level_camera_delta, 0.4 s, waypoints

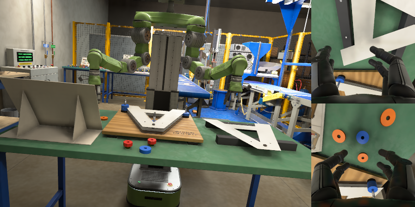R -349 275 1219, 0 100 1, -40 0 92, 73, tips 19 -44 146, 18 45 146, -18 44 146, -18 -44 146. L 469 241 1178, 0 100 0, -5 0 -100, 90, tips 18 23 146, 18 -83 143, -18 -84 142, -18 23 146. Base. Camera 402, 2 21 98, 100 -8 0

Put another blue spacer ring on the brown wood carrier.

R501566502499500501501t500500500i500500500m500500500r500500500 L500499501500500500501t500500500i500500500m500500500r500500500 B500500500
